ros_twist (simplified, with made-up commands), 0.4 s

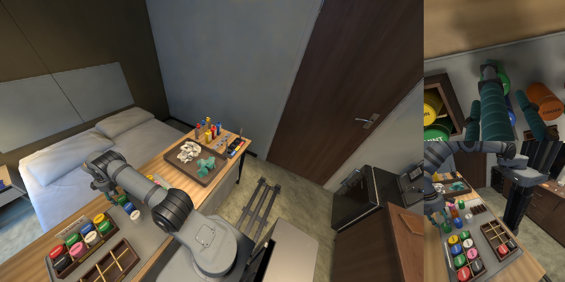R 698 95 94, 0 0 -100, 52 -86 0, 68. Base. Camera -8 101 910, 46 -61 -65, -79 -61 0

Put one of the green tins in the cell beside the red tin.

twist: {linear: {x: 0.002, y: -0.001, z: -0.041}, angular: {x: 0.01, y: -0.01, z: 0.00}}
gripper: {position: 0.028}
cmd_vel: {linear: {x: 0.000, y: 0.000}, angular: {z: 0.000}}
